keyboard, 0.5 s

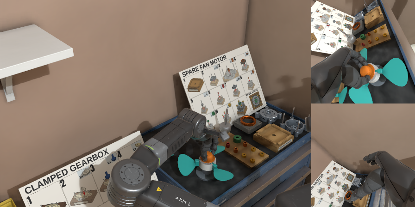R 601 510 972, -62 43 66, 73 1 68, 96, tips 15 -12 123, 21 106 124, 4 106 125, -13 107 122, -28 104 102. L 156 795 928, 0 100 0, -55 0 -84, 26, tips 15 -26 124, 24 -67 126, 6 -67 125, -10 -41 57, -21 -41 52. Base. Camera 886, -2 53 85, 100 3 0

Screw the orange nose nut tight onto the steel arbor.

L> f1 e17 x15 thumb 0 5 2 index -1 -1 1 middle 0 -3 2 ring 1 -2 -1
